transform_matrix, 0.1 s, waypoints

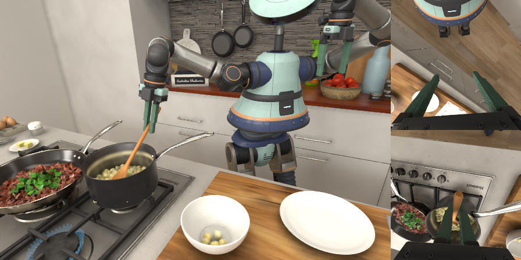R 264 -605 188, 2 -24 -97, 67 72 -16, 12. L 348 -3 325, 0 0 -100, 0 100 0, 80. Camera 998 -657 501, -88 25 -41, 29 96 -5
right matrix: -0.742 0.670 0.022 0.264 0.647 0.724 -0.238 -0.605 -0.176 -0.162 -0.971 0.188; gripper: 0.012
left matrix: -1.000 0.000 -0.001 0.348 0.000 1.000 -0.001 -0.003 0.001 -0.001 -1.000 0.325; gripper: 0.080

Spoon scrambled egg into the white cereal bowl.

right matrix: -0.722 0.684 0.109 0.268 0.620 0.708 -0.337 -0.610 -0.308 -0.176 -0.935 0.172; gripper: 0.000
left matrix: -1.000 0.000 0.000 0.348 0.000 1.000 0.000 -0.003 0.000 0.000 -1.000 0.325
